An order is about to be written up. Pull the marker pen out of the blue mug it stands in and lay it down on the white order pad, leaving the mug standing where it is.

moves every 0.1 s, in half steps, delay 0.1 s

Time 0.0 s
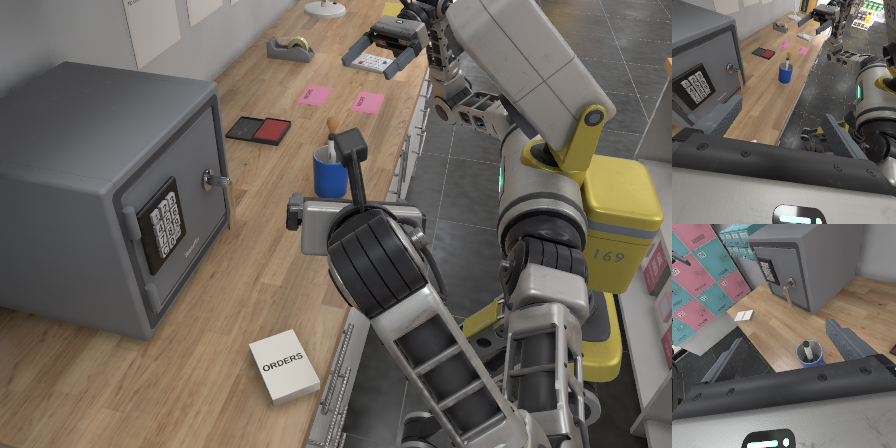C539 R514608500433541438436511576110e575652552 L503596373494542591600507503110e548630307

hold
R496510499503500497500
R487528498509500495460
R476552498519498488460
R466576497532498478467
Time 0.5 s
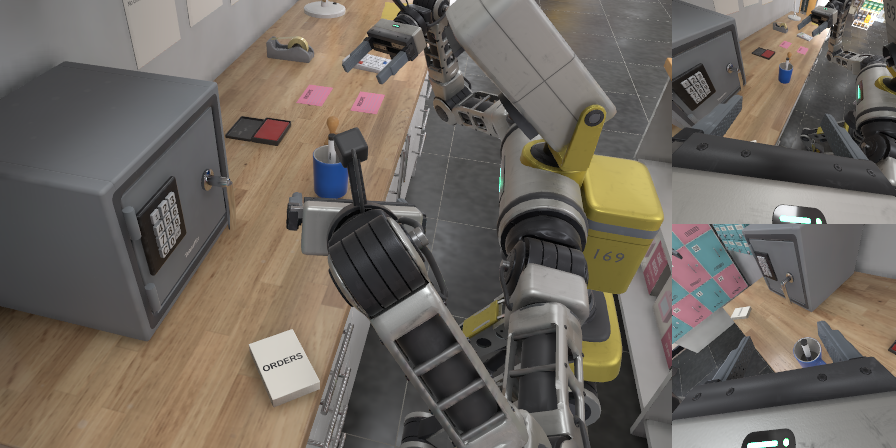C539 R512613499435545439436509576074e575652552 L503596373494542591600507503110e548630307

R465586495536498474500
R469580494533498477500
R479562495526498484500
R486542497516500490500
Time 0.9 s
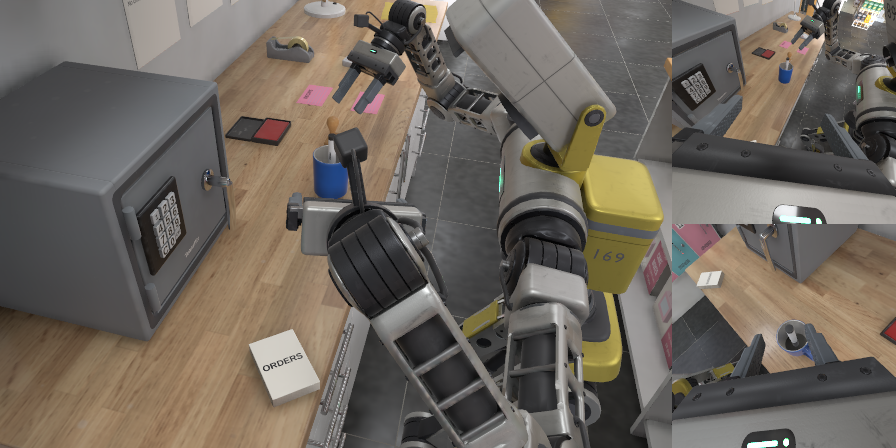C539 R505630498446569452435502576056e571649551 L503596373494542591600507503110e548630307

R492524497509500495500
hold
hold
hold
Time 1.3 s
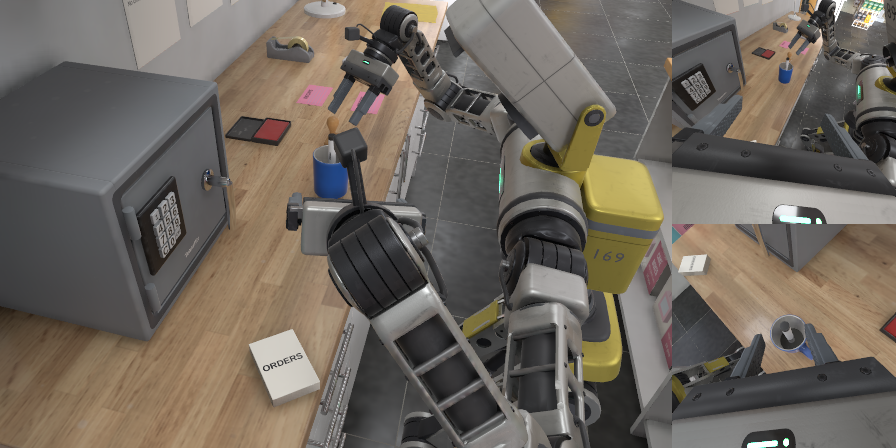C539 R504634498448574456435500576056e569649550 L503596373494542591600507503110e548630307

hold
R497510497
R493524493
R487540490
R483550486
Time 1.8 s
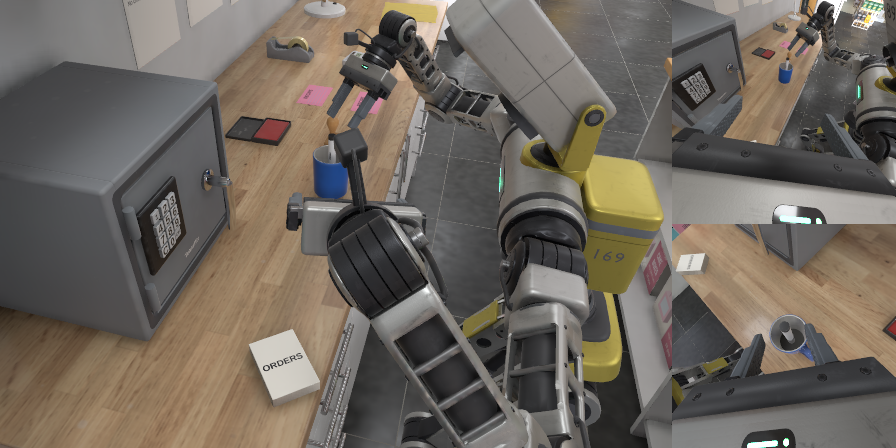C539 R503637497448573456435500576056e569650550 L503596373494542591600507503110e548630307

R483552486e509536492
R486544488499500501488
R490532493
R494522494
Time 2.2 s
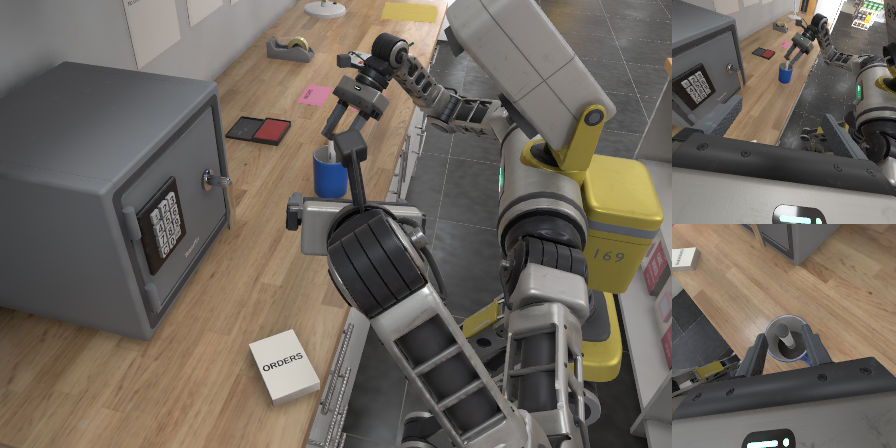C539 R499647494448573456435500576044e571656548 L503596373494542591600507503110e548630307

R496510496
hold
hold
R501500501500500500467
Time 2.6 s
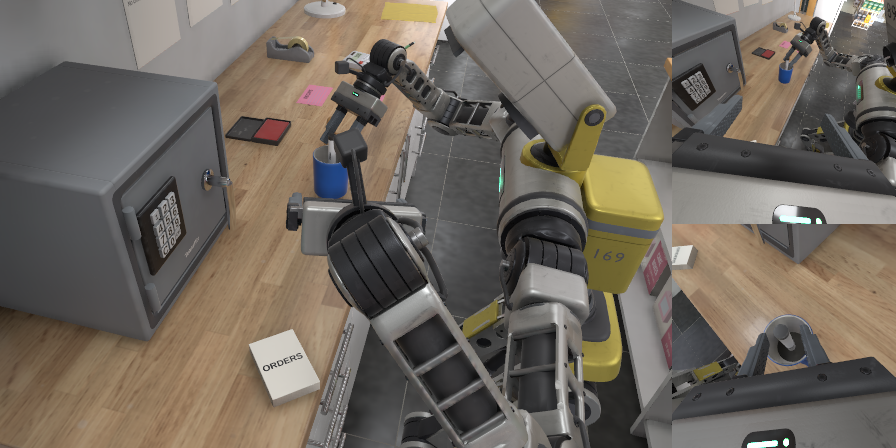C539 R499649493448573456435500576044e572658548 L503596373494542591600507503110e548630307

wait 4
R500500500500500500494
hold
hold
R500482500
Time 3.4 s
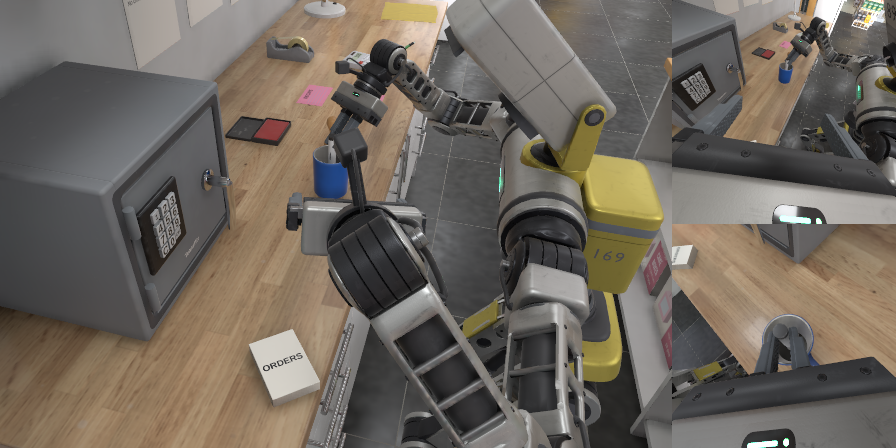C539 R499649493448573456435500576016e572658548 L503596373494542591600507503110e548630307

R500460500
R499436499
R499420499
R499412499
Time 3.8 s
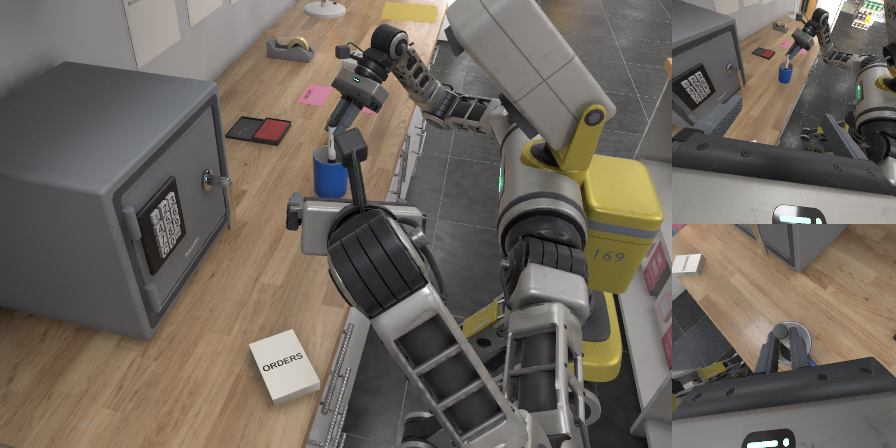C539 R499639493448573456435500576016e568654548 L503596373494542591600507503110e548630307

R500412492497502497500e456436492
R495426463486512488500e456436486
R489446430475522480500e450450474
R483474411468530473500e444472462
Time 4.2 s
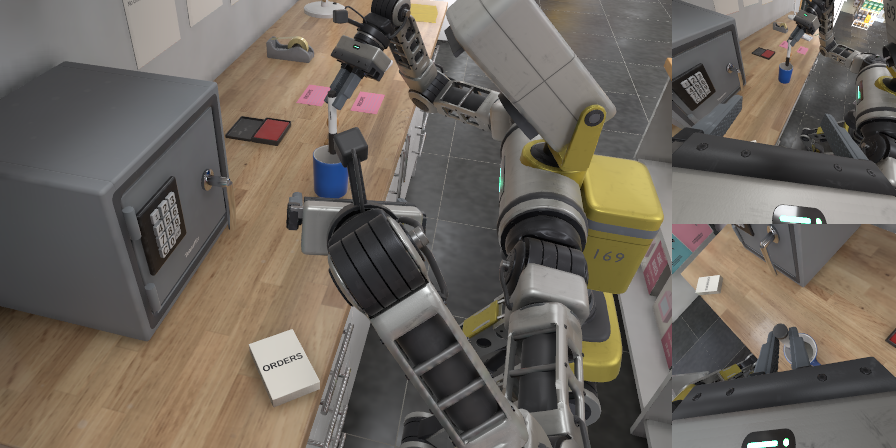C539 R498622488449573454440509580016e558641546 L503596373494542591600507503110e548630307

R483496405465534467500e446490455
R483506405465536464500e450500454
R485510404464536463500e453502448
R485514404465536461500
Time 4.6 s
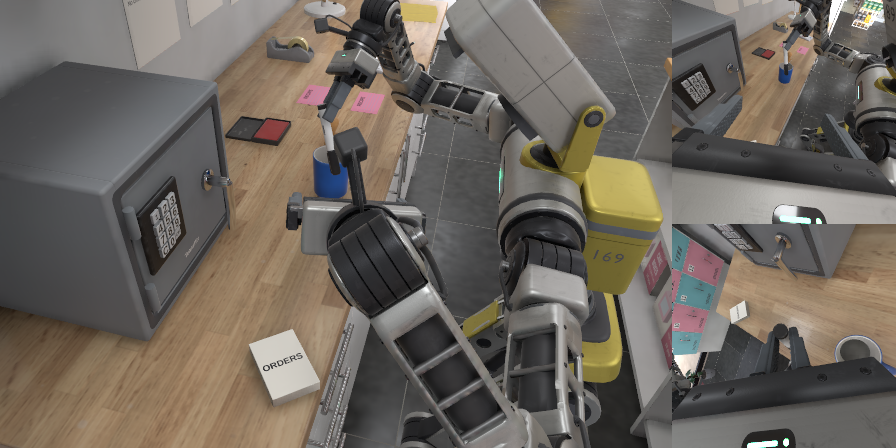C539 R495621468455573448468541585016e546637536 L503596373494542591600507503110e548629307

R485516406467536460500
R485520406468536458500
R485518406470534460500
R486520408471534458500
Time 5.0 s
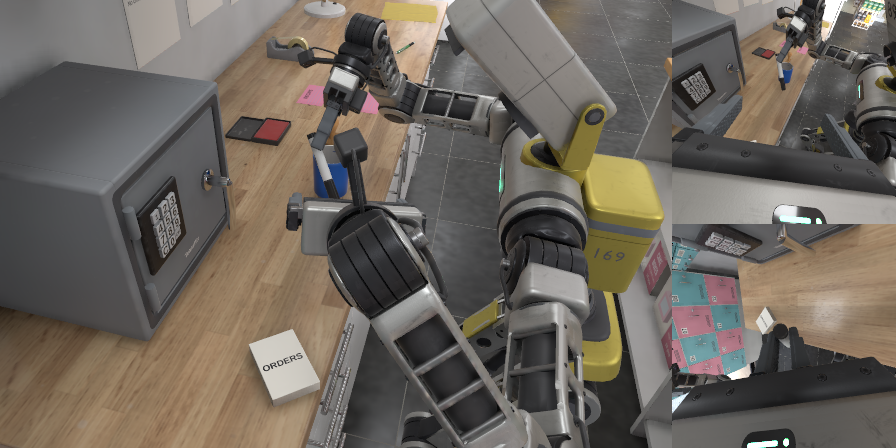C539 R491625447463572441506565576016e537638525 L503596373494542591600507503110e548630307

R486524408473536454500
R486526408474536453500
R486528411475534454500
R486530411478534454500
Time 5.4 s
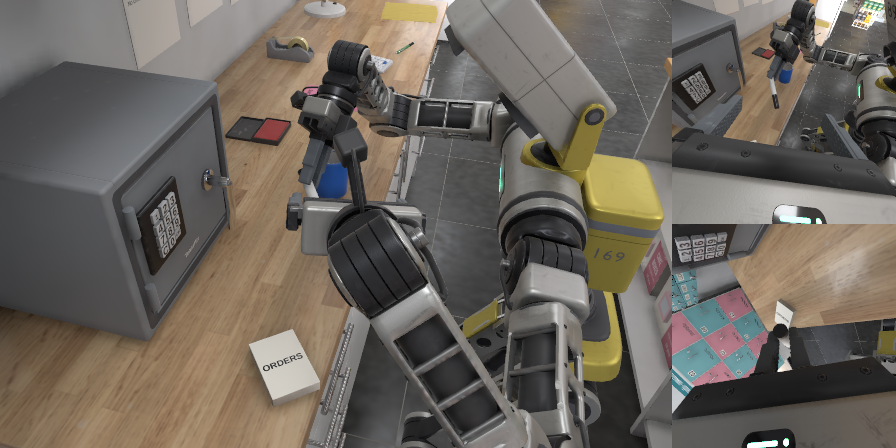C539 R488630427471571436546569555016e531639511 L503596373494542591600507503110e548630307

R488534412480534453500
R489538414481534452500e489522428
R486542416481534452500
R487546418483534450500
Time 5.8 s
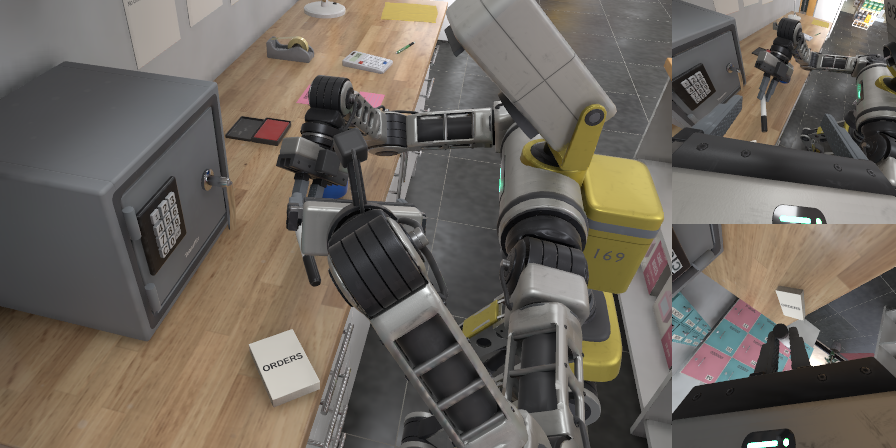C539 R485638408479570432579553530016e527642496 L503596373494542591600507503110e548630307

R489548422485534450500
R490554426488532450500
R491560433490530452500e505514448
R491562445492526457500e505506465
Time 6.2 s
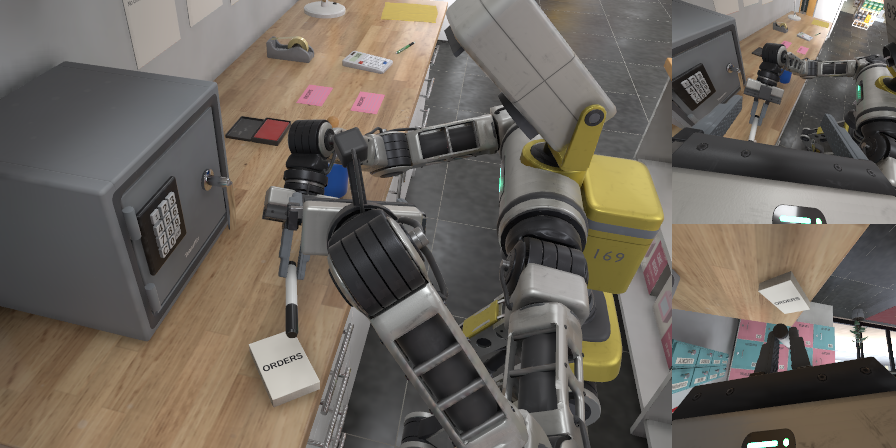C539 R483649392488569429598521504016e527646482 L503596373494542591600507503110e548630307

R492558457495520469500
R496546473496512482500
R499534484499506493500
R497518494
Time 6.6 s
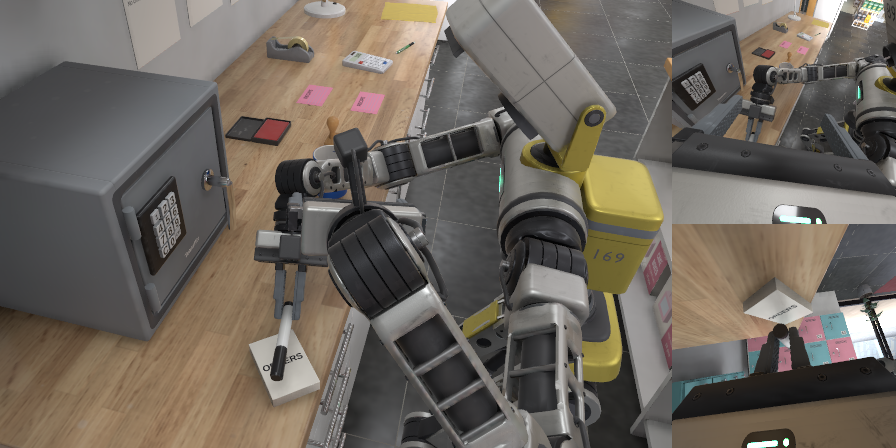C539 R482661383494568427600500491016e529649475 L503596373494542591600507503110e548630307

R499506499500500500500
hold
hold
R500506500
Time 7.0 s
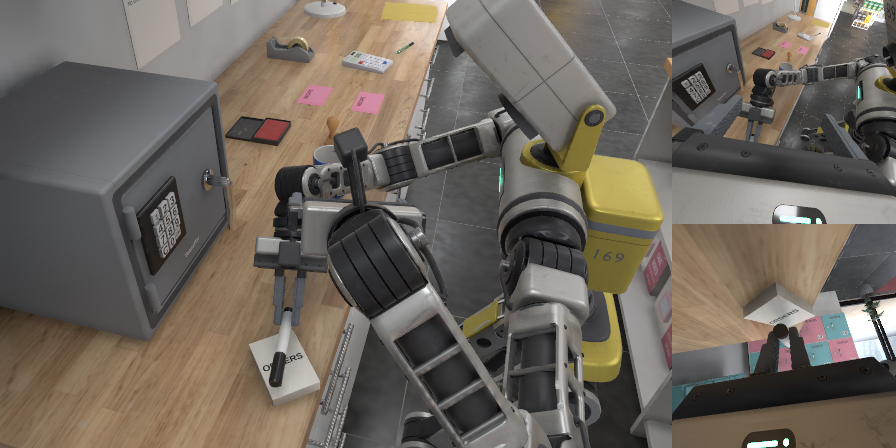C539 R482662383493569428600500491016e529650474 L503596373494542591600507503110e548630307

R500514500
R499526501
R499532501
R499530499
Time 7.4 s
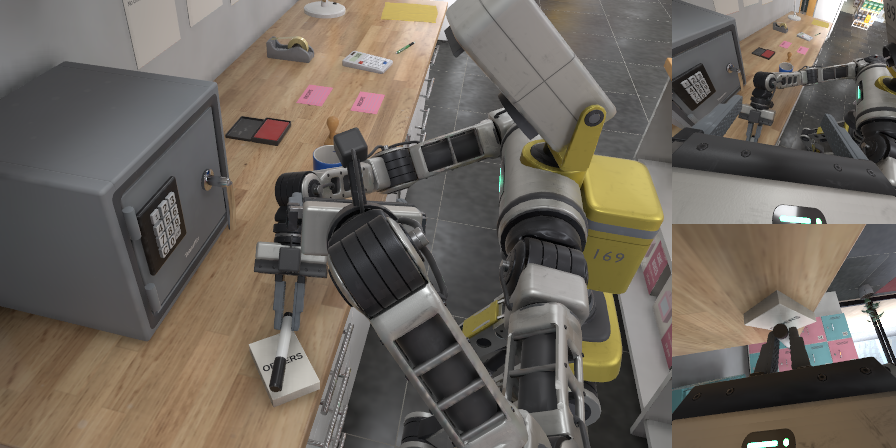C539 R481666383493569427600500491016e529651475 L503596373494542591600507503110e548630307

R499524499
R500518500
R499512501
R500506500
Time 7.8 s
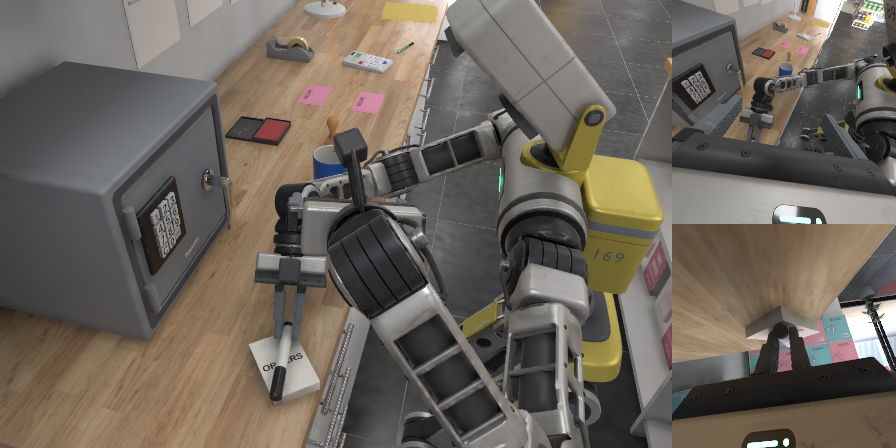C539 R481671383493569427600500491016e530654475 L503596373494542591600507503110e548630307

hold
hold
R500500500500500500510
R500498500500500500516
hold
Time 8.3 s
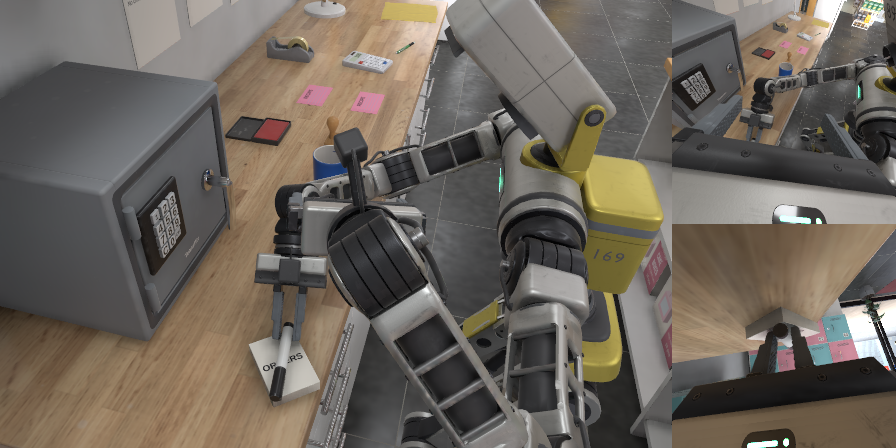C539 R481671383493568427600500491032e530654475 L503596373494542591600507503110e548630307

R500496500
R501486504
R501472510500500500532
R501452518
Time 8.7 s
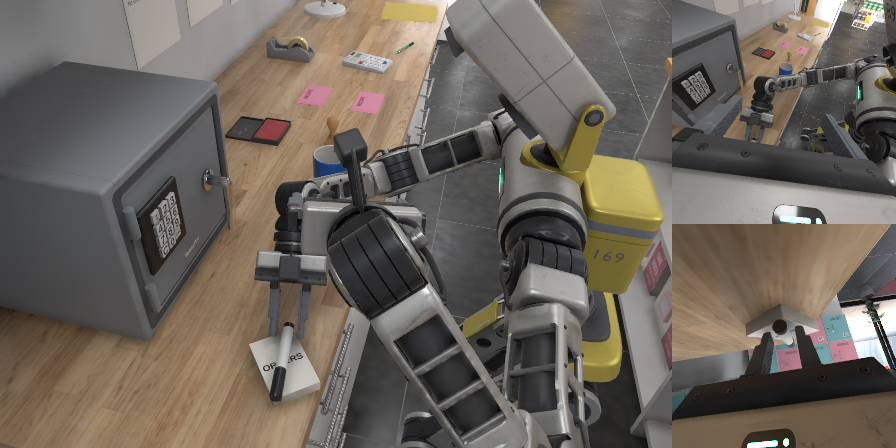C539 R481669384493568427600500491046e530654475 L503596373494542591600507503110e548630307

R502436523
R504428527
R501428530
R502436528
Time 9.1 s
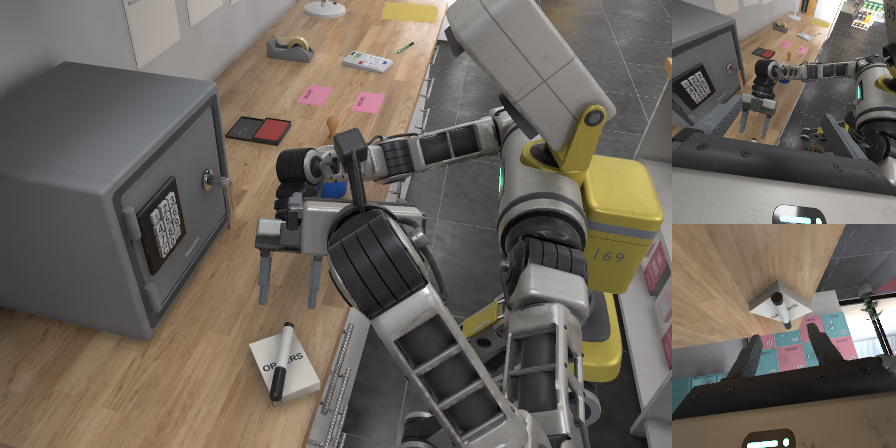C539 R482655389493568427600500491064e528648479 L503596373494542591600507503110e548630307

R502448523
R502462517
R500474511
R500488506
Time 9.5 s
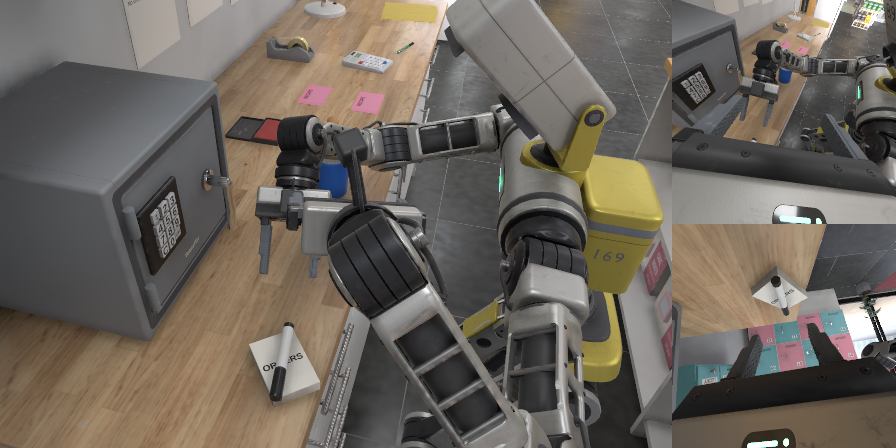C539 R482646393493568427600500491064e527642482 L503596373494542591600507503110e548630307

hold
hold
hold
hold
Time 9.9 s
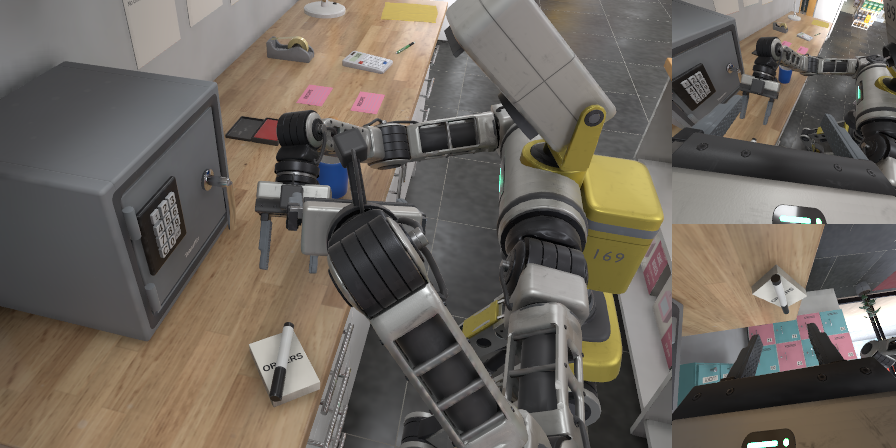C539 R482644394493568427600500491064e526642482 L503596373494542591600507503110e548630307

hold
hold
hold
hold
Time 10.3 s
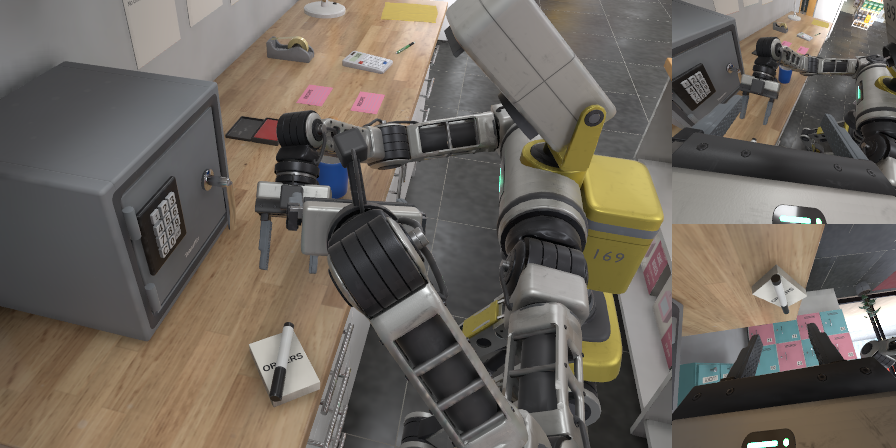C539 R482644394493568427600500491064e526642482 L503596373494542591600507503110e548630307

done
